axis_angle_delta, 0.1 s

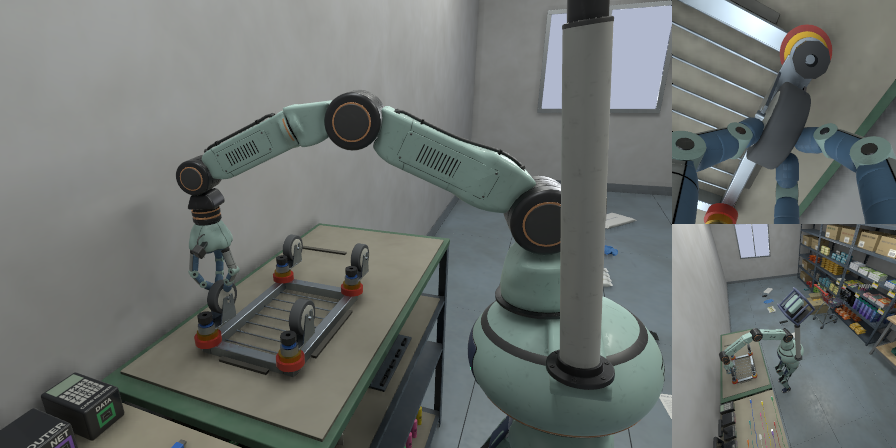R 632 121 145, -2 0 -100, 99 -11 -2, 21, tips 0 -25 147, 12 10 144, -12 10 144. Base. Camera 15 852 607, 38 -86 -34, -92 -39 -4

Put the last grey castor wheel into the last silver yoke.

position: 0.4 0.1 -0.7; rotation: 0.00 0.00 1.00 3.5; gripper: 0.7; thumb: 0.0 2.1 -0.9; index: 0.0 -1.5 -0.4; middle: 0.1 -1.5 -0.4
base: 0.0 0.0 0.0
